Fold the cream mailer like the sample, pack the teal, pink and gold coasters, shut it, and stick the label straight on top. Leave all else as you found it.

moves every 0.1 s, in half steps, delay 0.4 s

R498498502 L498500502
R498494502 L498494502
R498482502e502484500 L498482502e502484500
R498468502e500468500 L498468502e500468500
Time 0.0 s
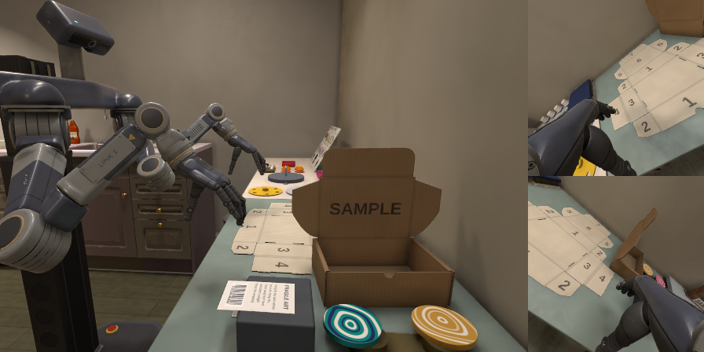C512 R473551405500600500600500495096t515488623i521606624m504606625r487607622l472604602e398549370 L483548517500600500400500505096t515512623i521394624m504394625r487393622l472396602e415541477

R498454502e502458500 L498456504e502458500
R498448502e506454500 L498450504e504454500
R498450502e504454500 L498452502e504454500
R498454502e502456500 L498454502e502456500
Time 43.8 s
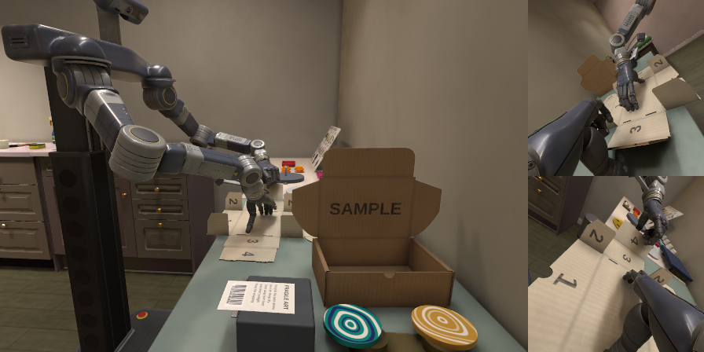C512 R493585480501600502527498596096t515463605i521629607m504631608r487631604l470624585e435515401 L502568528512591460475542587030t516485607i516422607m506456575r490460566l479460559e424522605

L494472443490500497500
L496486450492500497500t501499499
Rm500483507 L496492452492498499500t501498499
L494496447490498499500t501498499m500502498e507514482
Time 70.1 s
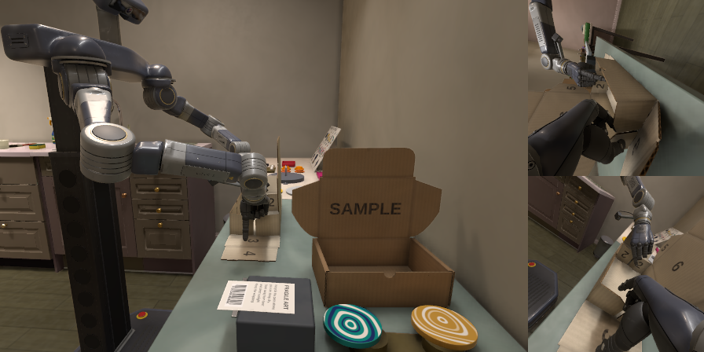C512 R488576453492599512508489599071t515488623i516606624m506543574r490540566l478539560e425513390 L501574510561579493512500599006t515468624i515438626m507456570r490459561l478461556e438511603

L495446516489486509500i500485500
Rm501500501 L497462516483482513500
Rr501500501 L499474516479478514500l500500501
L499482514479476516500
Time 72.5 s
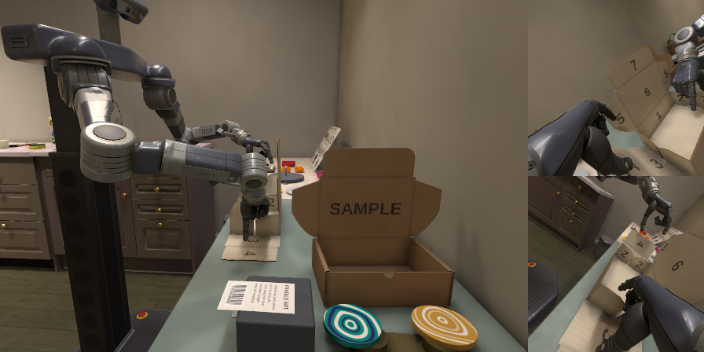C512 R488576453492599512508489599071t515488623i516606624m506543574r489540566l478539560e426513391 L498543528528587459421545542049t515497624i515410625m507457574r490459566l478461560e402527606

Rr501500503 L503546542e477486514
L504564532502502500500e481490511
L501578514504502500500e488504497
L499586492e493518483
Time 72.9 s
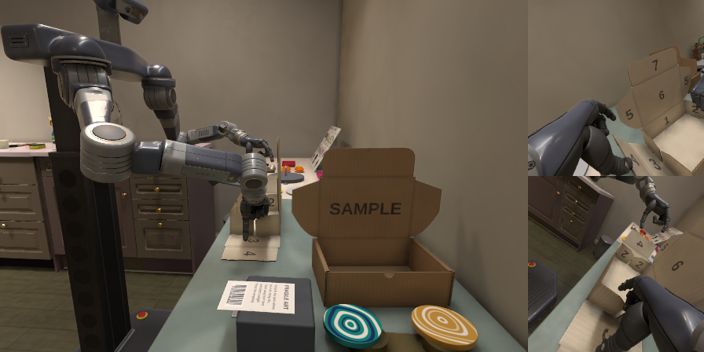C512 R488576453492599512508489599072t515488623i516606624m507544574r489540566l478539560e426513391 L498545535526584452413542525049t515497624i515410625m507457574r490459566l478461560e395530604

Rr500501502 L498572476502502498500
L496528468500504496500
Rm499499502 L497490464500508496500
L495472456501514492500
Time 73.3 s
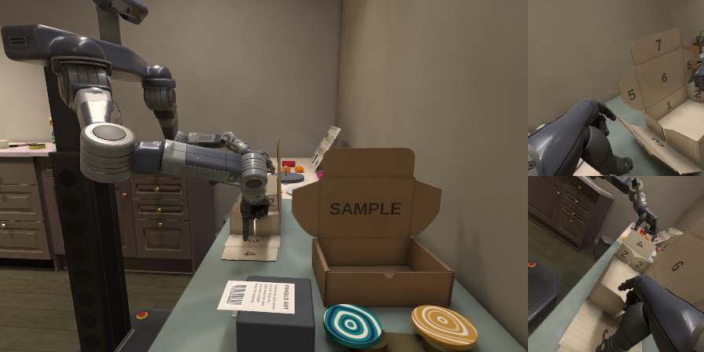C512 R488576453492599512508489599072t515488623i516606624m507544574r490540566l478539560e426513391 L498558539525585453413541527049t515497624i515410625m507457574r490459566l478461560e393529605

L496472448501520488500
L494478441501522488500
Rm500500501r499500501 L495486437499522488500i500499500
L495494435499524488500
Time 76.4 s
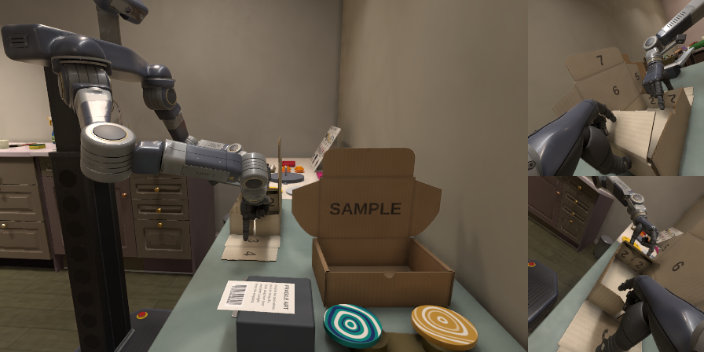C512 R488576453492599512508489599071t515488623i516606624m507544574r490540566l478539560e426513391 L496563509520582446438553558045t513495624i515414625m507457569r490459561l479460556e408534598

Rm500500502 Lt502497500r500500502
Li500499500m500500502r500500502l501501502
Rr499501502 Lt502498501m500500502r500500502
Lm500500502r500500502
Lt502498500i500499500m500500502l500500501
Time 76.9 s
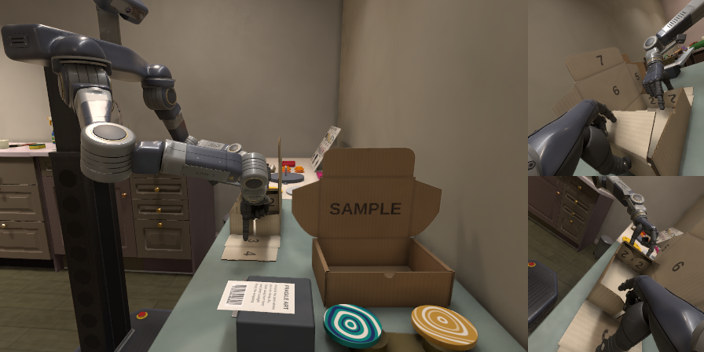C512 R488576453492599512508489599071t515488623i516606624m506543574r490540566l478539560e426513391 L496563509520582446438553558044t513495624i515415625m507457568r490459560l478460555e408534598

Rr500500502
Lr500500501l500500501
hold
L502502496502504500500m500500501
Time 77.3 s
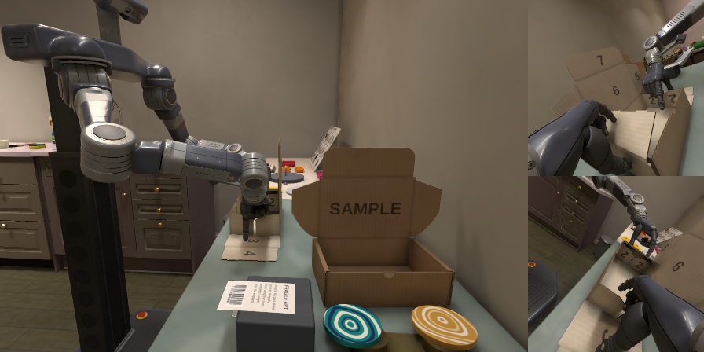C512 R488576453492599512508489599071t515488623i516606624m506543574r490540566l478539560e426513391 L496563509520582446438553558045t513496624i515414625m507457571r490459563l479460557e408534598

L502504494506510498500t501499500i500501500m500500502r500501502l500500502
L502506494510514499500t502491501i501508500l500500501
L502506494512514499500m500500499r499500500
L502506494510516497500t501491500i501508500r500500498l500500498
L502504494509520493500t501492500
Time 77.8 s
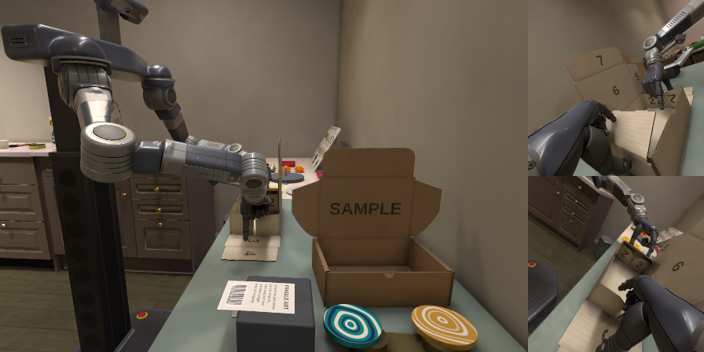C512 R488576453492599512508489599071t515488623i516606624m506543574r490540566l478539560e426513391 L496563509519582447440553560046t514496624i515414625m507457572r490459564l479461558e410534598

Rr501500501 L500504494509522491500t500492500i500506500m500500499
L500506496509522493500t500491500i500506500
L500506496509524493500t500491500i501506500
L500506496509524491500t501492500i501507500
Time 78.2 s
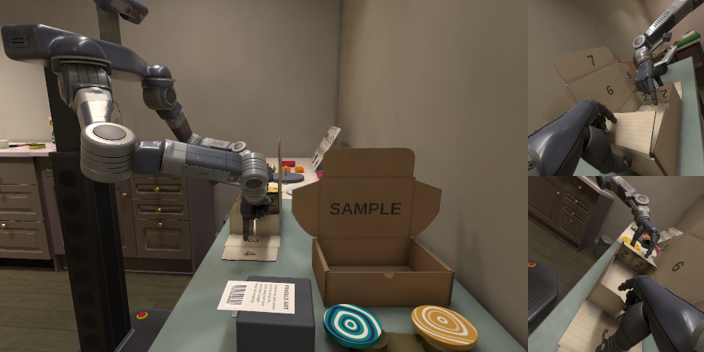C512 R488576453492599512508489599071t515488623i516606624m506543574r490540566l478539560e426513391 L496565509515586451448549570040t515492624i515418625m507457572r490460564l478460558e416532598

L500506498511522491500t501493499i501508499
Rr499500502 L500506498515520493500t500493499i501508499e538476507
L500508498519520493500i501508499
L500508498519520493500t499494499r500499499
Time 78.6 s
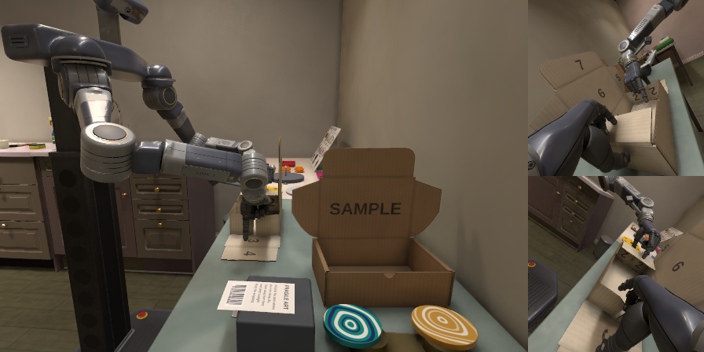C512 R488576453492599512508489599071t515488623i516606624m506543574r491540566l478539560e426513391 L496565508513588454462548579033t515487624i515421625m507457571r490460564l478461557e420531597

L500506496517520493500t499494500i500507500
L500506496517520491500
L500506498519518491500t500495500i501506500
Rr500500503 L498508500523518494500t500493499i501507499
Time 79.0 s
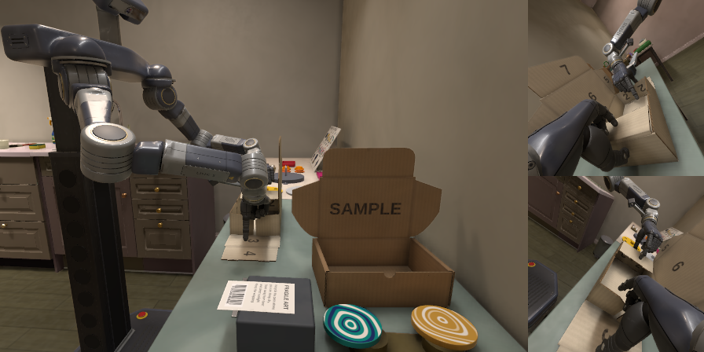C512 R488576453492599512508489599071t515488623i516606624m506543574r490540565l478539560e426513390 L496567508511592462480539590025t516481624i515426625m507457571r490460563l478461557e429526598

L498508500525518494500i501508499
L498508500527518494500t499495499e545460493
Rr500501503 L500508500520514495500t499496500i501507499e536466495
L500506504512506497500t499496500i501506499
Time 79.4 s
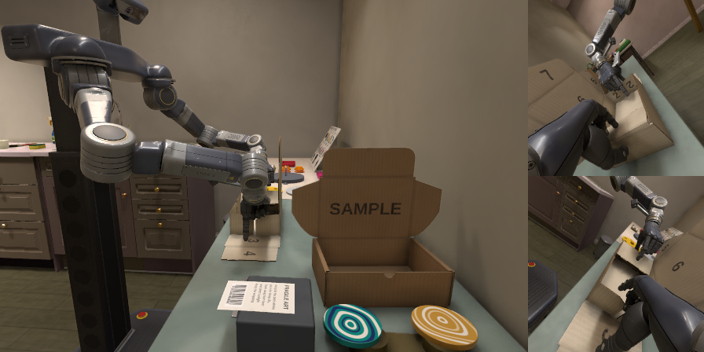C512 R488576453492599512508489599071t515488623i516606624m506543574r490540565l478539560e426513390 L497568508512596473496527596020t516478624i515429625m507457571r490459563l478461557e437521598

L500506506508500499500t499496500i501506499
Rr500501502 L500504506508500501500t500496500i501506499
L500504506i500507499
L499502510498502500500t501497500i501507499
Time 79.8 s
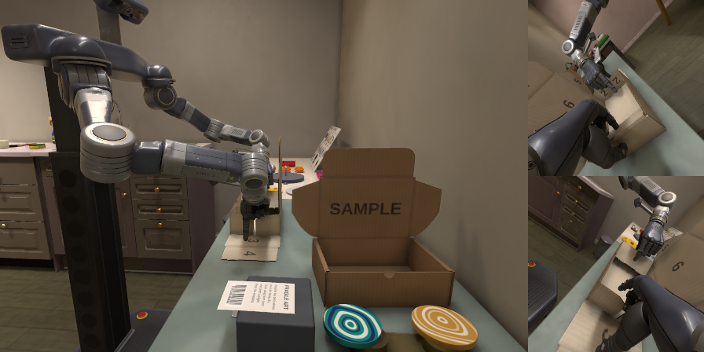C512 R488576453492599512508489599071t515488623i516606624m506543575r490540566l478539560e426513390 L497569508513598487507512599014t516474623i515433625m507457571r490459563l478461557e443515597

L499502510492502499500
Rr500500502 L501500510490502501500t500497499
L501502508486502501500i501508498
L501502508484502501500
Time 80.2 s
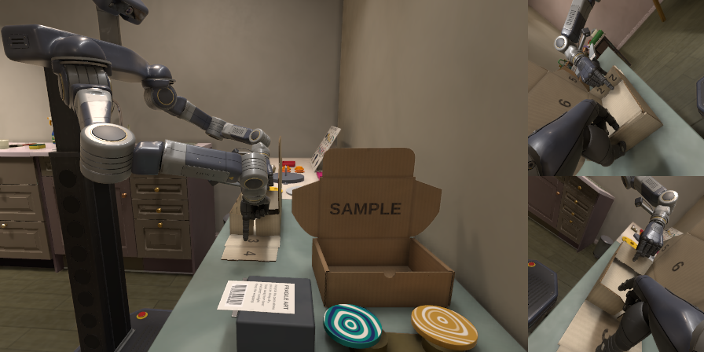C512 R488576453492599512508489599071t515488623i516606624m506543574r490540566l478539560e425513390 L497570510513599492508507599010t515471624i515434625m507457571r490459563l478461557e445513597

Rr500500501 L501500508482502501500
L501500508482502501500
L502500506482502501500t500497500i501511498m500500499
L502502506484502501500t500496499i501512497l501500499
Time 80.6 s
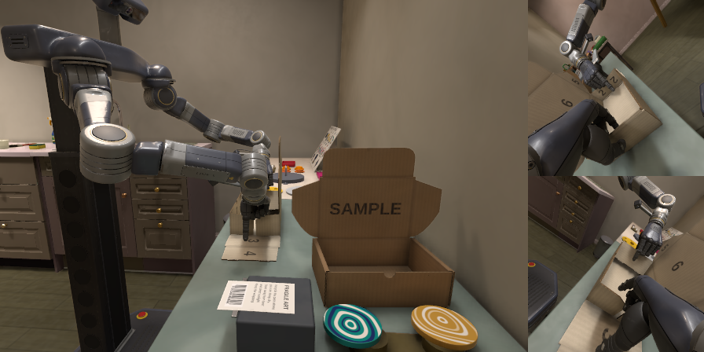C512 R488576453492599512508489599071t515488623i516606624m506543574r490540566l478539560e425513390 L497570510513598484509514599008t516468623i515433626m507457571r490459563l478461557e441516597

L502500506488500501500t501495499i502513497
Rm500501500 Lt500493498i502515496r500500499
Rr500500502 L502500504498500500500t501493498i503516495m500499499
Lt501492498i503516495
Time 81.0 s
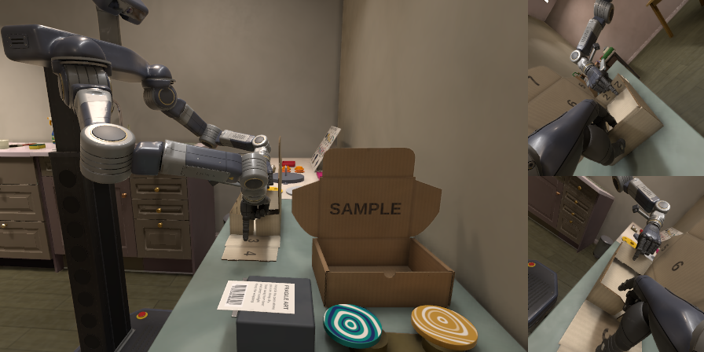C512 R488576453492599512508489599071t515488623i516606624m506543574r490540566l478539560e425513390 L497570511511595470511529595007t516467623i515434626m507457571r490459563l478461557e436523596

Rm500500501 Lt501491498i503517495l500499499
Lt501490497i503518494
Rm500499501r501499502 Lt501489497i503519494m500500499r500500499
Lt501488496i503521493
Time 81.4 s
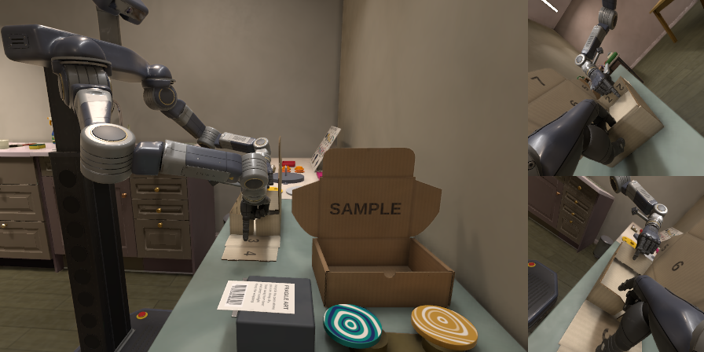C512 R488576453492599512508489599072t515488623i516606624m506544574r490540566l478539560e425513390 L497571511511594467512532594004t516465623i515435625m507456570r490459562l479461556e435524596

Li503522492l500500499
Rr500500502 Lt501486495i503523492r499499499
hold
Rm500500502 Lt502484494i503524490m500500499
Rr499501503 Lt502483494i503525490r500500499
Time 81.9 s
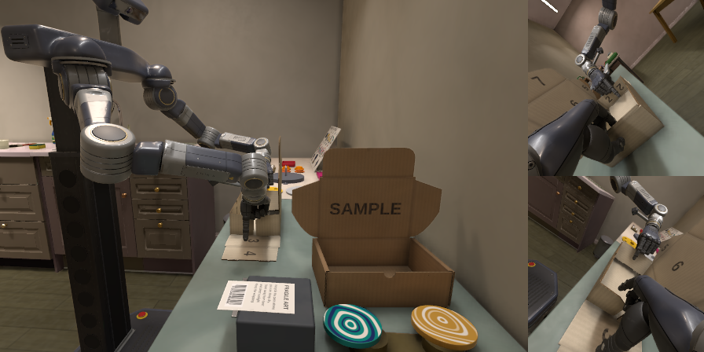C512 R488576453492599512508489599071t515488623i516606624m506543574r491539566l478539560e425513390 L497571511511594467512532594003t516464623i516436626m507456569r490459561l479460555e435524596

L500500502t501488496i502519494
Lt501496499i502505499
L500500500t500501500i501499500m500500501r500500501
Lt500502500i501498500
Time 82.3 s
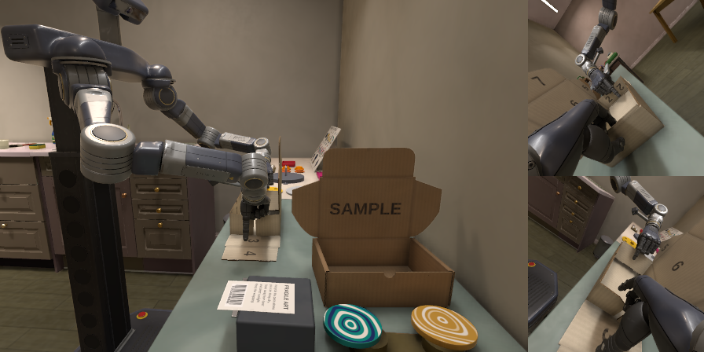C512 R488576453492599512508489599071t515488623i516606624m506543574r491539566l479539560e425513390 L497571511511594467512532594003t516464623i515436626m507456568r490458560l478460555e435524596

Rr500501502 L500502498t500504500i500498500
L500506498498500500500t500505500i500497499e502498498
Rm500501501 L500512500496500500500t500508501i500497499m500500502r500500502l500500502
L500520502494500502500m500501503r500501503
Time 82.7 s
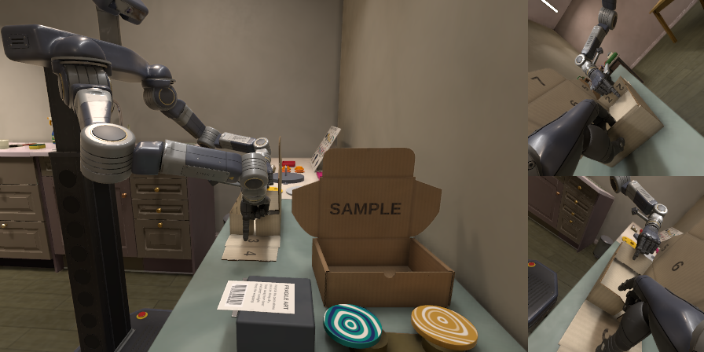C512 R488576453492599512508489599071t515488623i516606624m506543574r490540566l478539560e426513390 L497571511511594467512532594005t516465623i516434626m507456568r490459560l478460555e435524596

L500526502494502502500t500505501m499499504
Rr500500501 L500534502i500501500m499500504r500501503l500500502
L500540500506500500500i500502500m499500505r500500502
Rm500500501 L498540498520498501500t500501500m500501507r500500502
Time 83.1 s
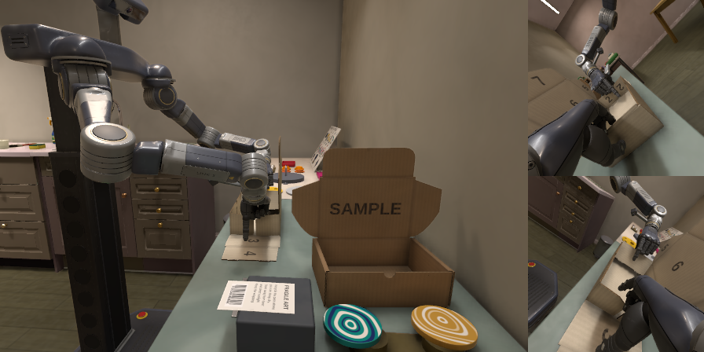C512 R488576453492599512508489599071t515488623i516606624m506544574r490540566l478539560e426513391 L497571511511593464512535593014t515472623i515429625m507456568r490459562l478460556e434525595

L498538496532496500500i500504499m500502509l501500501
L498538494536496501500i499504499m500503511e536464505
L499536492536496501500m500502512l500501501
Rm500499501 L497536492532498500500m500502514l500501501
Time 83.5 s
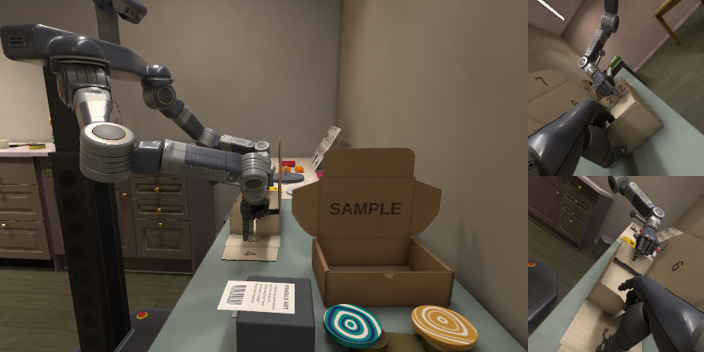C512 R488576453492599512508489599072t515488623i516606624m506544574r490540566l478539560e426513391 L497572511512592463512535593019t515475624i515428625m506454565r490460565l478460558e435525595

L497534492526498502500i500501500m500501515
Rr500500501 L498534494516498503500i500500501m500500517
L498530498t500496501i501498501m500498515
Rm499500501 L498516504t500496500m499497511
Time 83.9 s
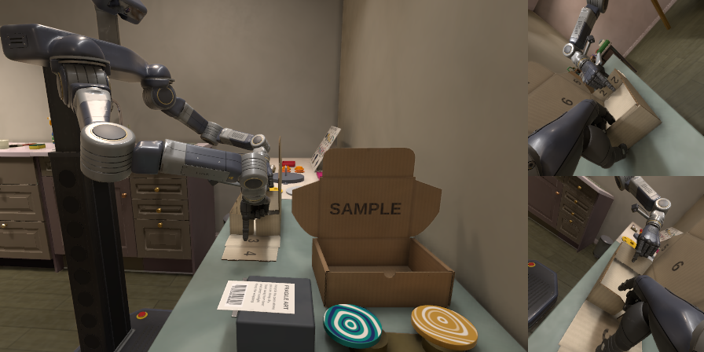C512 R488576453492599512509489599072t515488623i516606624m506544574r490540566l478539560e426513391 L497572511514598484509515598017t515476624i515431625m506456563r490460566l479460559e441517597

L498502506t500496500i500498500m499497509
L498494504t500495500
L500488502500502502500e504490504
L500490502488502501500t500496500e490506505
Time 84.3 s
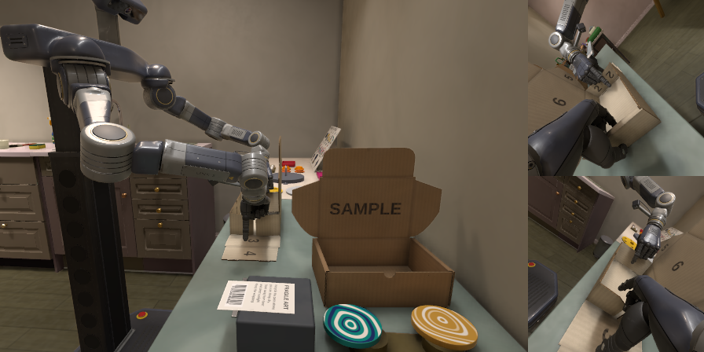C512 R488576453492599512508489599071t515488623i516606624m506543574r490540566l478539560e426513391 L497573510515599494507505600014t515474625i515430626m507459566r490460566l478461559e445513596

Rm500501502 L500496504478502502500t499496500
L500500506478504502500t500492497i501510498
L500500506480504503500t503476490i504527492m500500498r500500498l501500498
Rm501500502 L500500502482502503500t505463481i507540483m500500497r500500497
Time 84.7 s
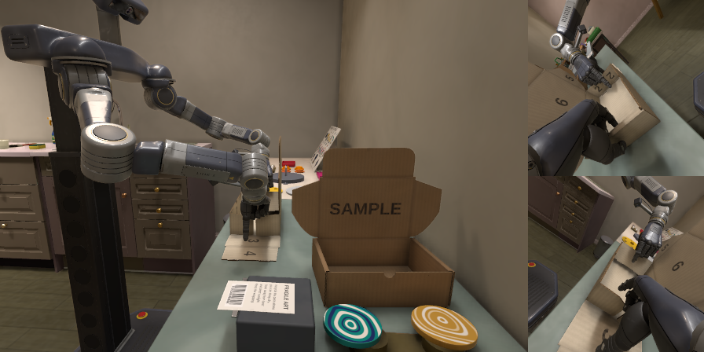C512 R488576453492599512508489599071t515488623i516606624m506543574r490540565l478539560e426513390 L497571511514599495508504600012t515469625i515427626m506457573r490460566l478461559e445512597

L500502502484502501500t505463479i506537482m500500497l501500497
L498500500484502501500t505466481i505529485m500500497r500500497
L498500500486502501500i506529484m500500497r500500497l501500498
Li505530484m500500497l500500498
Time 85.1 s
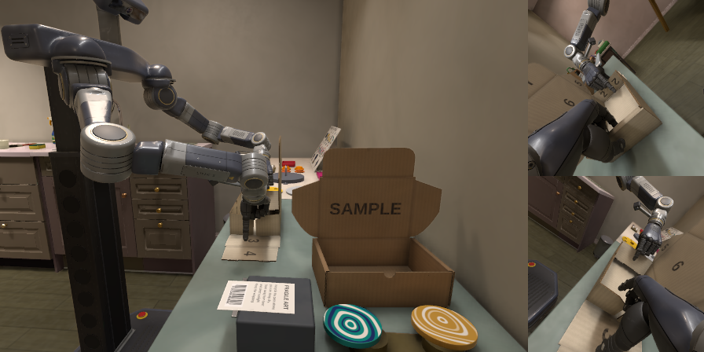C512 R488576453492599512508489599071t515488623i516606624m506544574r490540566l478539560e426513390 L497570511512597477510522597000t516461622i517438623m506457573r490460565l479461558e438519597

Lt506470482i506532482m500500497r500500497l500500498
Rm500500501 L498500494498500500500
Lm500500497r500499497l500499498
Rm499500501r499500502
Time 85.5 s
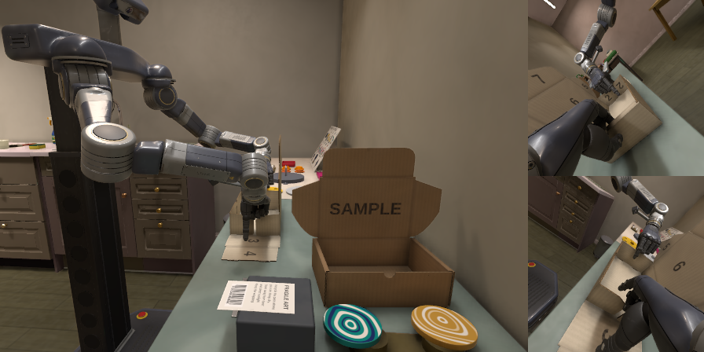C512 R488576453492599512508489599071t515488623i516606624m507543574r490540566l478539560e426513391 L497570512511594468511531594000t515457621i516439624m506457569r490460562l479461556e435523596

hold
Lm500499498r500499498l500499498
Rr500500503
hold
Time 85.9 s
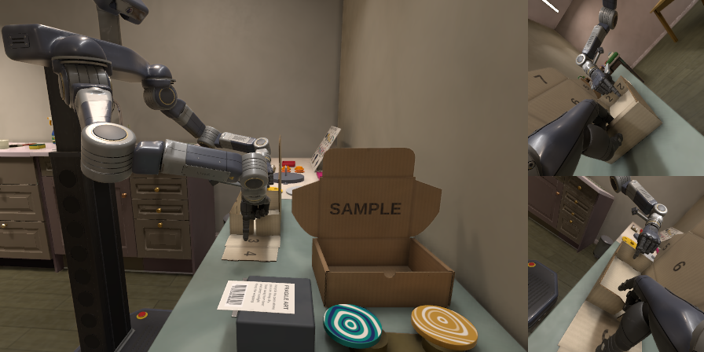C512 R488576453492599512508489599071t515488623i516606624m507543574r490540566l478539560e426513391 L497571512511594466511532594000t516457621i516439624m506457566r490460559l479460554e435524596

Rm500501501 Lt506470483m500499499r499498499l500499500
Rr501501502
Lt505472485i505530484
L498510494502500500500t504479490i504523489
L498520494504500500500t503486494i502517493l500500499
Rm501500501 L496526494504500500500t503489496i502513495
Rm501499501 L497534492506500500500t503492497i502510496e509502493
